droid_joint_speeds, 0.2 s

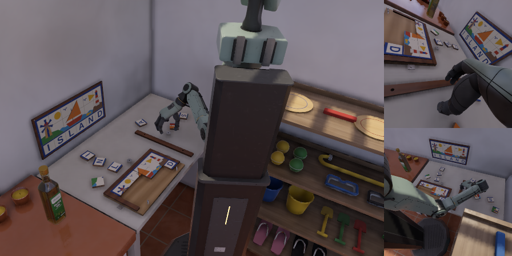R joints -18 15 88 39 -102 -83, 479 261 80, -1 1 -100, -34 94 1, 67, tips 20 13 149, 30 99 150, 8 99 150, -14 48 80. Torso joints 715. Base. Camera -954 224 1145, 81 -6 -59, -1 -100 8

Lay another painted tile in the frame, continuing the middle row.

[0.27, 0.33, -0.53, -0.06, 0.38, 0.10, 0.42, 0.000, 0.000, 0.000, 0.000, 0.000, 0.000, 0.000, 0.000, 0.000, 0.000, 0.000, 0.000, 0.000, 0.000, 0.000, 0.00]
